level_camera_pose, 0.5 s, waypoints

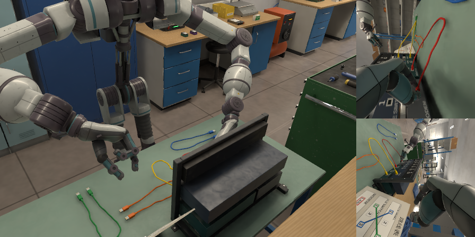R -122 584 588, 51 64 -57, 77 -5 63, 13, tips 21 34 153, 23 82 155, 9 54 92. L 281 868 967, 41 61 -68, 81 11 58, 1, tips 22 -42 153, 25 -72 155, 9 -56 79. Base. Camera 1710, 2 57 82, 100 -4 0
R470646397551564443577495563013t500500500i500500500m500500500 L570717492541561432581511558001t500500500i500500500m500500500 B500500500

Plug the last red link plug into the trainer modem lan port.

R470646397551565443577495563013m500500499 L571717490540561431581512558000t501494498i501506498m500501501
